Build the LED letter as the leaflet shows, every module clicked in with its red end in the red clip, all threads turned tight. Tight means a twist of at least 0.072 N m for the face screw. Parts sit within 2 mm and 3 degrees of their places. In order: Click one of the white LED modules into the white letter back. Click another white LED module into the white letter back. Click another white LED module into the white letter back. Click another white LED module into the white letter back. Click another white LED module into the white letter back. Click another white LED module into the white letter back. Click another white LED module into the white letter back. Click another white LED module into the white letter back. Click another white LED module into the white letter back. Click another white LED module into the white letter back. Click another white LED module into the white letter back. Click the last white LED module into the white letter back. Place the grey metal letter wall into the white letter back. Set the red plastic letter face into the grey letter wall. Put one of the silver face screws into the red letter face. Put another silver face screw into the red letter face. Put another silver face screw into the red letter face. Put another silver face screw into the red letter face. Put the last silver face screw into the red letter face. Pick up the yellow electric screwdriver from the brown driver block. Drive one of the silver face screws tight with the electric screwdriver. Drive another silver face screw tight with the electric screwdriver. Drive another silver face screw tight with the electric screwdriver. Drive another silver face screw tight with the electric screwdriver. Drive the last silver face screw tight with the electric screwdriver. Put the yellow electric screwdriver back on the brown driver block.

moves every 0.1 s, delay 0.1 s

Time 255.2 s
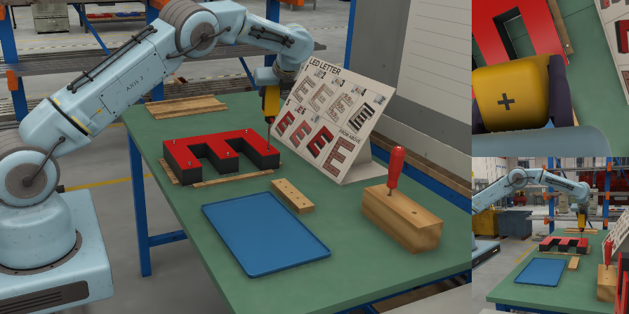C525 R532602567487581558598501521041e478541485

hold
R500497500
R499494501500501500500
R496489507500504500500
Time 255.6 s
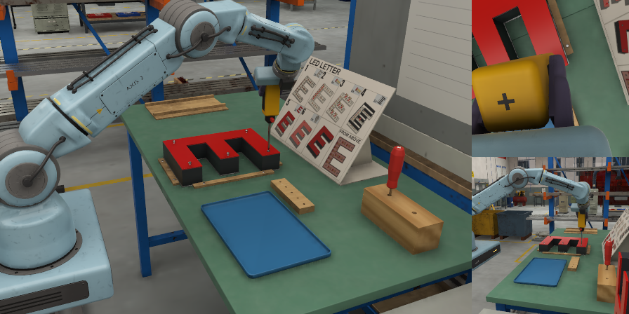C525 R532601567487581558598501520041e477541485

R493487516500508500500
R488490529500514500500
R484495538500519500500
R481498543500521500500
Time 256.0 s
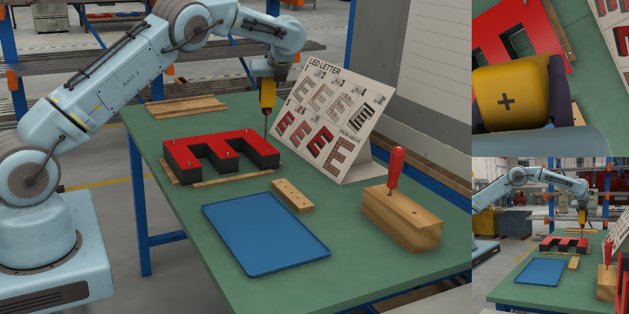C525 R528597576497581559600501504041e470538492

R482499543500522500500
R482499543501522500500
R482500540501520500500
R487504528500514500500
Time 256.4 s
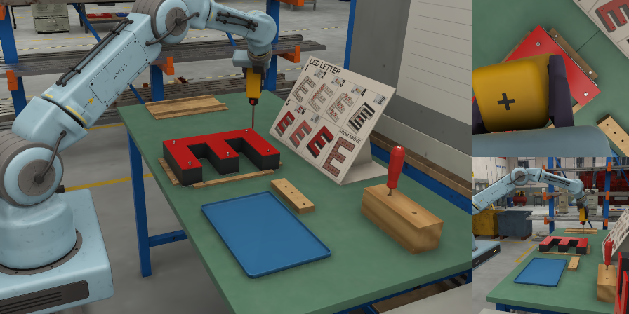C525 R520597594515581557596501473041e457541507

R493509515500508500500
R499506505
R500502501500501500500
hold
